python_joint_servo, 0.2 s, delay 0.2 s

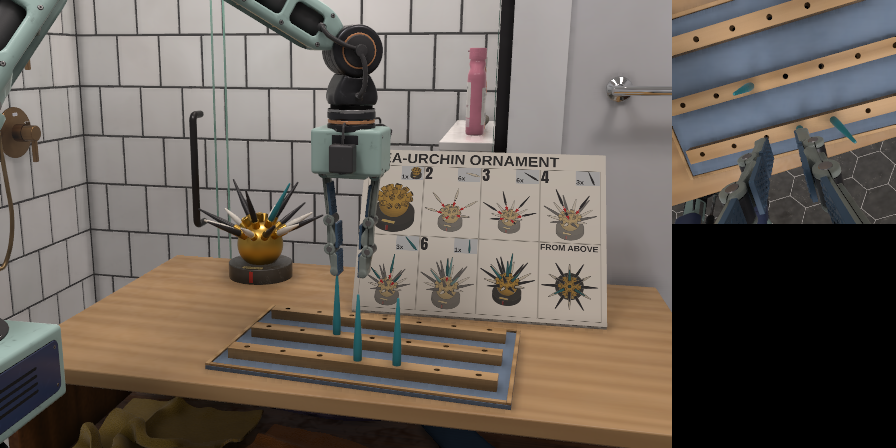R joints 16 34 -40 95 25 60 -58, 399 -357 157, 1 0 -100, -9 -100 0, 26. Torso joints 374. Base. Camera -542 -535 425, 95 20 -22, 21 -98 0
arm.servo_j([0.271, 0.586, -0.691, 1.659, 0.429, 1.045, -1.011])
arm.gripper.move(0.026)
torso.move(0.374)
base.move(0.000, 0.000, 0.000)

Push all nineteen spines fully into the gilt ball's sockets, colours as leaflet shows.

arm.servo_j([0.317, 0.579, -0.691, 1.689, 0.422, 1.024, -1.070])
